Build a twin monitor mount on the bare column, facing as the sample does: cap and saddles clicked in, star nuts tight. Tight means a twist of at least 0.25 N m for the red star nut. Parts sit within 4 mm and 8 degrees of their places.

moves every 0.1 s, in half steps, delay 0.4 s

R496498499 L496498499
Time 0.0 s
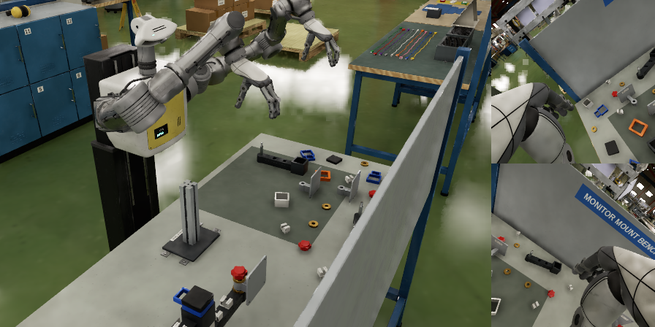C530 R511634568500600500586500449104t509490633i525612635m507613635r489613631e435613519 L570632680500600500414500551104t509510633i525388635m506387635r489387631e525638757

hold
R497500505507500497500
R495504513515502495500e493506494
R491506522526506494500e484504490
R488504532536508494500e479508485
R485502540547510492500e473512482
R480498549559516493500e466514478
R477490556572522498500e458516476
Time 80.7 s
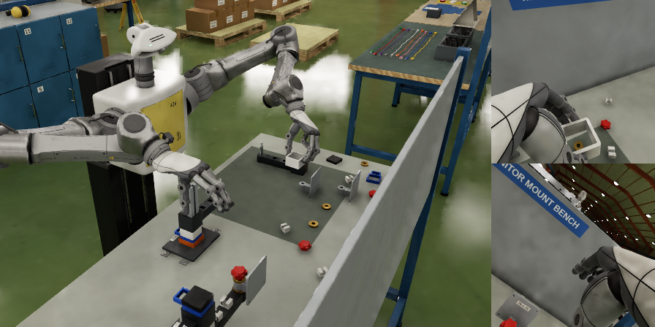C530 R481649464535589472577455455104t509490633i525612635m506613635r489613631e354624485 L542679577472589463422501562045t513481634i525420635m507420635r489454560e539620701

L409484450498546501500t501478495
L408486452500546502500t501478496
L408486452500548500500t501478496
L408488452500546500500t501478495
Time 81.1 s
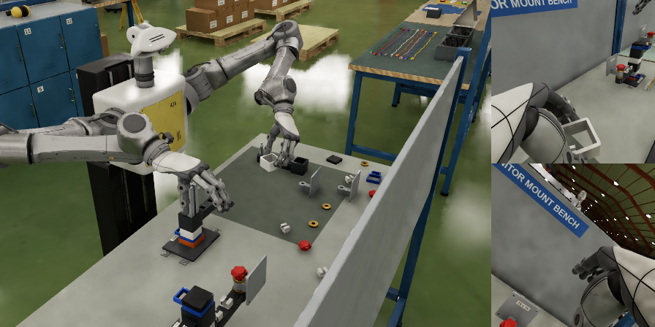C530 R481649464535589472577455455104t509490633i525612635m506613635r489613631e354624485 L522676566460589476449500586044t513481634i525420635m507420635r489454560e541613689

L407490452500546502500t501478495
L408490452500546502500t501478495e509530399
L408490452498548500500t501478495e506538397
L406494454498548500500t501478496e501548391
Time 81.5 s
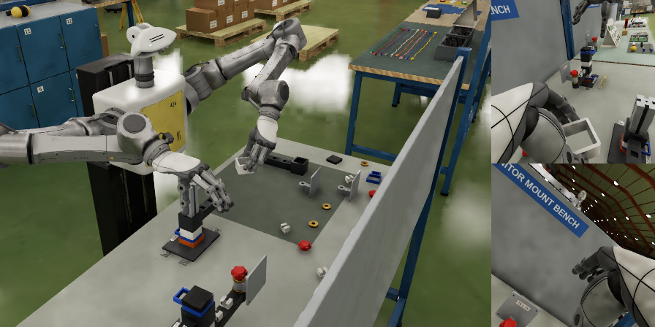C530 R480650464535589472577455455104t509490633i525612635m506613635r489613631e354624485 L499673555454589494486500599045t513481634i525420635m507420635r489454560e541607666

L408496456500544502500t501478496e493552390
L417498460500540502500t501478496e485546398
L432504468500534500500t501477495e482542412
L448508476498526500500t501477495e483538430
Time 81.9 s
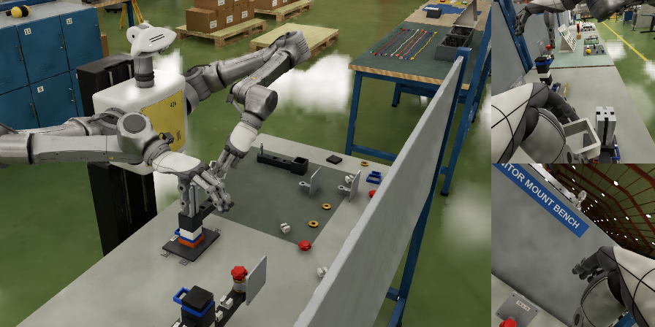C530 R481650464535589472577455455104t509490633i525612635m506613635r489613631e354624485 L479672544455588511523500597044t513481634i525420635m507420635r489454560e542614644

L468508486498516501500t501478495e488526456
L486504497t501478495e494514480
Lt501478495
Lt501478495
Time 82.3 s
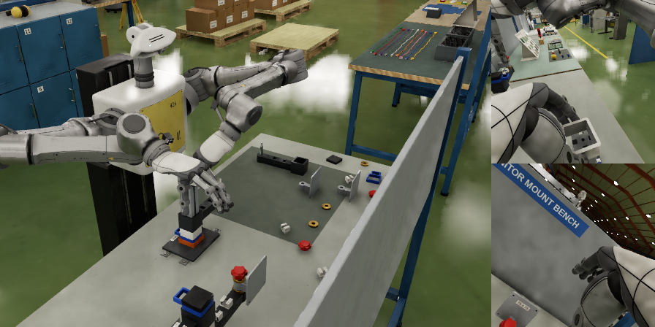C530 R480650464535589472577455455104t509490633i525612635m506613635r489613631e354624485 L464672537459588522546499589045t513481634i525420635m507420635r489454560e539621628

Lt501478496
Lt501478496
Lt501478496
L503500503500500498500t501477495
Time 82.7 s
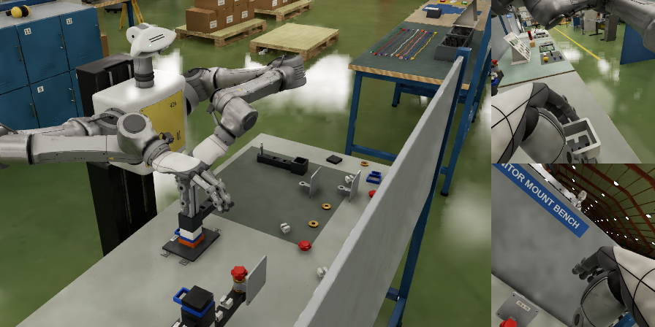C530 R481649464535589472577455455104t509490633i525612635m506613635r489613631e354624485 L462673536459588523550500587044t513481634i525420635m507420635r489454560e538624622

L505502503501502496500t501477495
Lt501478495
Lt501478495
Lt501478495
Lt501478495
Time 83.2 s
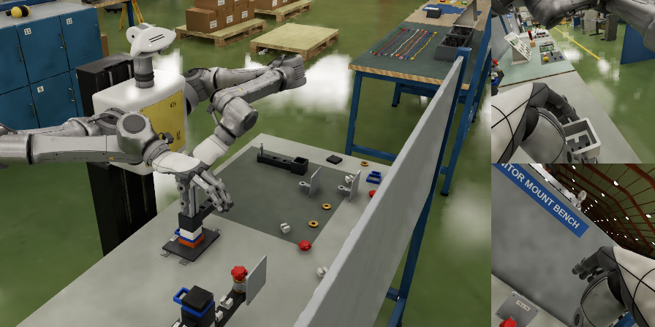C530 R480650464535589472577455455104t509490633i525612635m506613635r489613631e354624485 L462673536459588524550500587045t513481634i525420635m507420635r489454560e538624623

Lt501478496
L499498504498500500500t501478496
L497498505t501478496
L497504505t501477495
L499512504t501477495
L499514504t501477495
L499516504t501478495
